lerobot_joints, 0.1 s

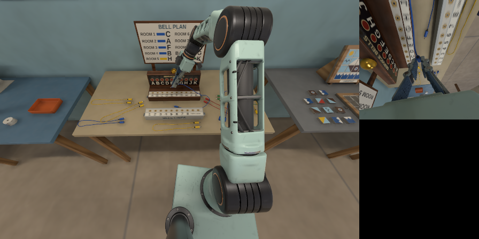R joints -10 45 5 73 24 65 -107, 585 250 181, -12 41 -91, -94 -34 -3, 13. Torso joints 405. Base. Camera -11 143 688, 54 7 -84, 13 -99 0
{"j1.pos": -10.0, "j2.pos": 45.2, "j3.pos": 5.2, "j4.pos": 73.1, "j5.pos": 23.6, "j6.pos": 65.0, "j7.pos": -107.2, "grip.pos": 9, "t1.pos": 405.0, "forward.pos": 0.0, "left.pos": 0.0, "turn_left.pos": 0.0}

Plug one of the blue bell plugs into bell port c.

{"j1.pos": -17.8, "j2.pos": 48.0, "j3.pos": 2.3, "j4.pos": 64.7, "j5.pos": 12.6, "j6.pos": 70.7, "j7.pos": -107.0, "grip.pos": 0, "t1.pos": 405.1, "forward.pos": 0.0, "left.pos": 0.0, "turn_left.pos": 0.0}
